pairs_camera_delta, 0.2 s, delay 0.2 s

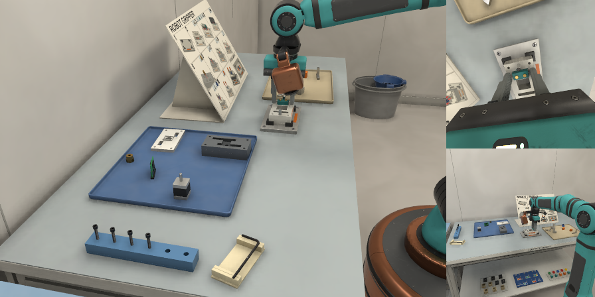R 170 -140 1160, 2 88 48, 97 10 -21, 40. Camera 495, -2 -87 -48

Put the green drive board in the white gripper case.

position x=-25 y=-26 z=-42 rotation rx=+0.1 ry=+5.0 rz=+2.8
